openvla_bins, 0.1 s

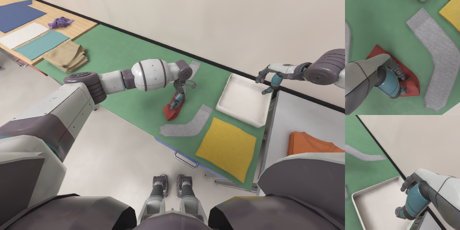R 481 -156 627, 0 45 89, -1 -89 45, 55, tips 21 20 153, 30 96 155, 6 96 154. L 4 -50 781, -51 82 27, -40 6 -92, 15, tips 21 -41 153, 30 -76 155, 6 -77 155. Base. Head 0 63. Camera 1514, 0 -45 -89

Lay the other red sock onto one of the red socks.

128 128 128 128 128 128 120 128 128 128 128 128 128 128 128 128 128 128 127 128 128 128 43 128 129 128 128 128 128 128 127 128 128 128 128 128 128
